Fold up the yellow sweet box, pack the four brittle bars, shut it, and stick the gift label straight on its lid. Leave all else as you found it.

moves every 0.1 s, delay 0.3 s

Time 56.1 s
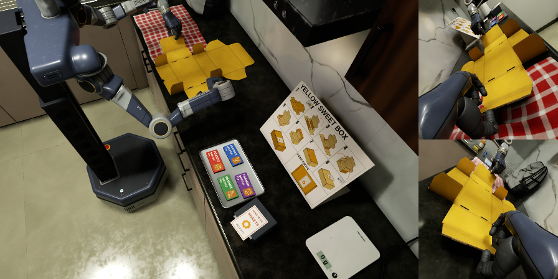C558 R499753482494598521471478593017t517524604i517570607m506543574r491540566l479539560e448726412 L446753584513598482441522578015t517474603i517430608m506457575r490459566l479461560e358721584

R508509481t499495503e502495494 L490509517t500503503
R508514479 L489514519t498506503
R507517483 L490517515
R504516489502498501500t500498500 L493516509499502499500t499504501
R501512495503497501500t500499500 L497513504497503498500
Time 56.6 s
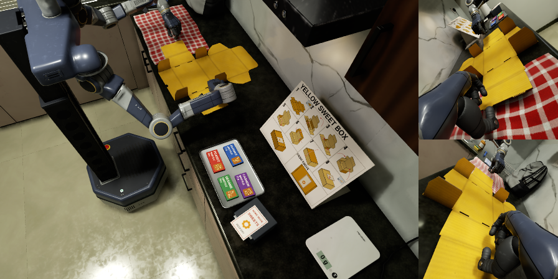C558 R501756478494597521471478593014t517527606i517570607m506543574r491540566l479539560e448725411 L444756588514597482441523577012t518471605i517430608m506457575r490459566l479461560e358721584

R499506498503497500500 L499506501498502498500t500501500
R499501499501499500500 L499501499
L498499499
hold
R499500500
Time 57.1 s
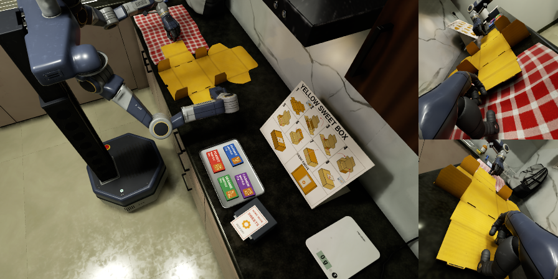C558 R503762474492596525468474591017t517525606i517570607m506543574r491540566l479539560e448725411 L442762592515596479444526578017t517476606i517430608m506457575r490459566l479461560e359722583

R499500500
hold
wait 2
R510499483500497500500 L505498484500501500500
R519499471500494500500 L509499471500502500500e502506495
R515504479 L508505476e502505496
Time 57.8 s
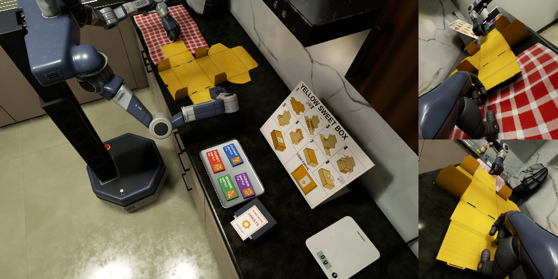C558 R503762474492597525468474591017t517525606i517570607m506543574r491540566l479539560e448725411 L442762591515597479444526578017t517476606i517430608m506457575r490459566l479461560e359722583

R504510493500498500500 L503510490
R498508500 L499508498
L498503500
hold
hold
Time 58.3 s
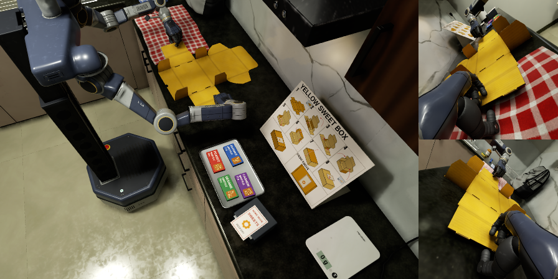C558 R508765466490596524463474589017t517525606i517570607m506543574r491540566l479539560e454719413 L445765583515597479445526579017t517476606i517430608m506457575r490459566l479461560e359725581

hold
hold
hold
R499498499
hold
hold
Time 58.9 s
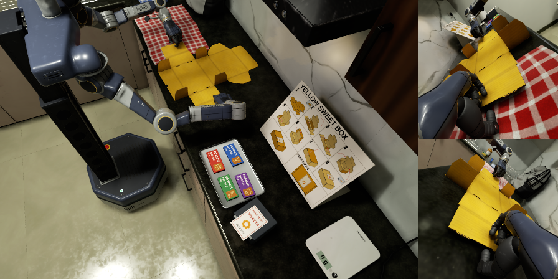C558 R508765466490597524463474589017t517525606i517570607m506543574r491540566l479539560e453719413 L445765583515597478445526579017t517476606i517430608m506457575r490459566l479461560e359725581

hold
R498502502 L499500499
R497503504 L500500497
R495503507 L502500493
R493501509 L505500489
R492499511 L506500487
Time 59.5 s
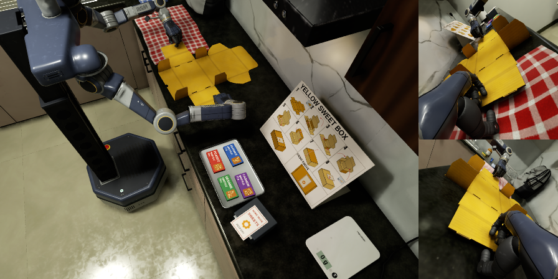C558 R508766467490597524463474589017t517525606i517570607m506543574r491540566l479539560e453719413 L445765583515597478445526579017t517476606i517430608m506457575r490459566l479461560e359725581

R493498511499500500500 L505499487501500501500
R495498508493500497500 L503498491507500504500
R497497504487500494500 L501498495512500508500
R498494502484500493500e503494495 L501495497515500509500
R498492501484500494500 L501494497514500509500
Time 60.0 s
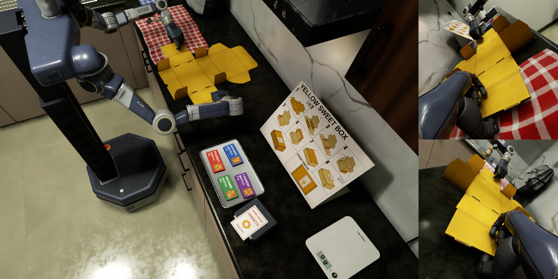C558 R505766472491597522463476590017t517524606i517570607m506543574r491540566l479539560e452722414 L448765577513597480445524580017t517476606i517430608m506457575r490459566l479461560e360726580

R498494501490501496500i500500501 L500495498509500506500
hold
Li500501500
hold
R499499500499500499500 L499499500501500500500t500499500
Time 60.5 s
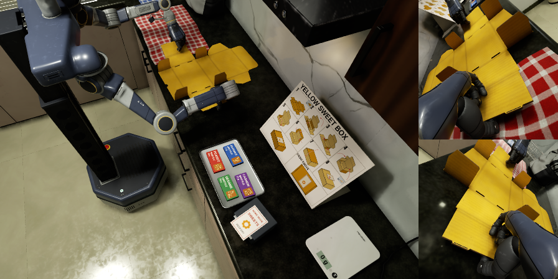C558 R505763472501600498462502593017t517524606i517570607m506543574r491540566l479539560e453720412 L448764577499600501443498582018t517476606i517430608m506457575r490459566l479461560e363722582

R497496501493500497500i499499500 L500496499506500504500e506490505
R496493503486500495500 L501493499512500508500
R496492505483500493500 L501492497515500510500
R497492504483500493500 L501492495516500510500
R496491504483500493500 L501491494516500510500
R495489506484500494500 L502490493514500510500i500501500
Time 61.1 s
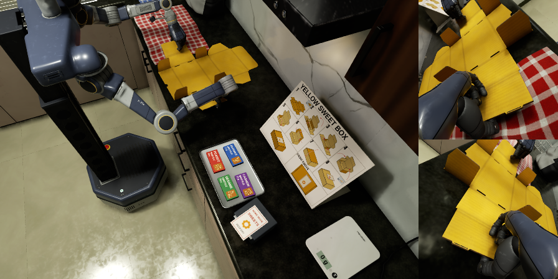C558 R504762473505599488462513592017t517524607i517570608m506543574r491540566l479539560e454719412 L448762577493599510444487582017t517476607i517430608m506457575r490459566l479461560e365718584

R493485508490500496500 L502485491509501506500
R492480510497500499500 L503479488502500501500t499499499
R489476513505500502500 L504475484496500497500e506492501
R488473516511500504500t500501499 L506473481491500494500e502495501
R487473517514500506500 L507474479487500492500t500499499i500499500e499501500
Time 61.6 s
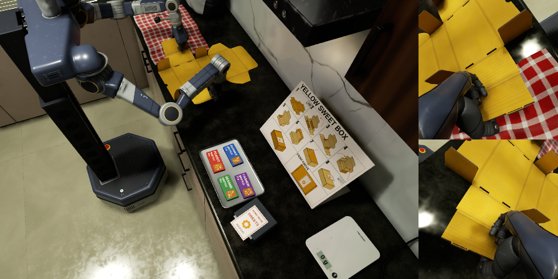C558 R503756475516591461466542584017t517524607i517569608m506543574r491540566l479539560e458713417 L449757575476591535449458575017t517476607i517431608m506457575r490459566l479461560e375710586

R486475519516500507500e500501500 L507475478485500490500
R485478521517500507500 L508477477484500490500
R485479522517500506500t499501500 L509479475484500490500t501499499
R484482523517500506500 L510483473485500490500
R484486522516500506500 L509486474486500491500t501499500
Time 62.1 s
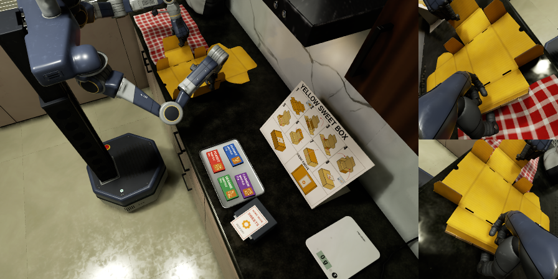C558 R496743484508598480463522590017t517524606i517569608m506543574r491540566l479539560e459713417 L453743564488598518445478581017t516476606i517430608m506457575r490459566l479461560e375709586

R490492514510500504500 L505491484491500494500
Lt500499500
Rt501501499r499499499 Lr500501499
hold
hold
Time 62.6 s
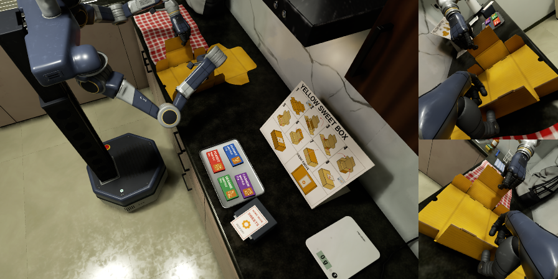C558 R489735496497600507462492592017t516524607i517569608m506543574r490541567l479539560e456718419 L459735551504600493444508582017t517476606i517430608m506457575r490459567l479461560e374716583

Lr500501499
R500499487503500502500 L491499507497500498500
R502499465509500504500t501502499 L476499521492501495500
R507496457509500503500 L468496528493501493500e466514504
R514491465505500501500 L470491526498501493500t500498499
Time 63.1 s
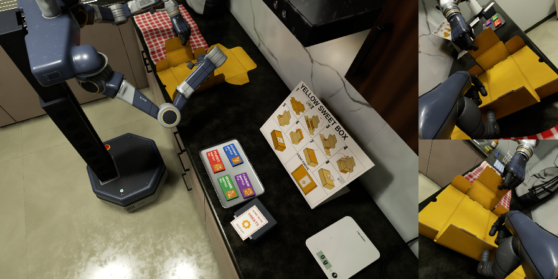C558 R489735496497600508462492592017t516524607i517569608m506543574r490540566l478539560e456718419 L459735551505600493444509582018t517477607i517430608m506457575r490460566l479461560e374716582

R519490483500499499500 L476490515505500493500r500500501
R521493502497499498500t500499501e515479506 L480492500510499491500t500499500
R521495513496500497500e517478512 L481493490513498489500t500501501
R520494515495501496500e516478514 L480493487513498489500
R519494515495501495500 L479493486513498489500
